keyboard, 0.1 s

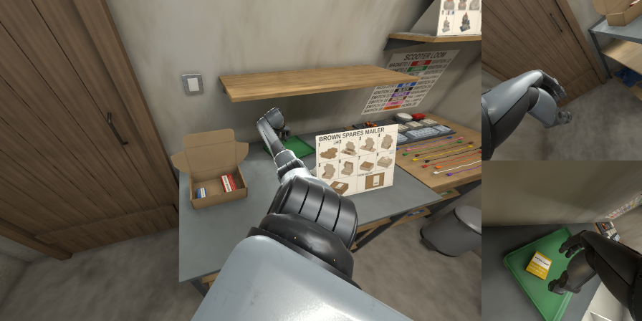R 232 549 764, 9 99 -9, 67 1 74, 65, tips 17 6 124, 27 88 124, 6 88 125, -13 40 67. L -499 475 -121, -5 99 16, 33 17 -93, 30, tips 17 -23 124, 26 -70 124, 6 -70 125, -13 -40 66. Base. Head -59 42. Camera 1433, 0 67 74, 100 0 0

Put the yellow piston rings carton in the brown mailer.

R> a3 f1 w4 q1
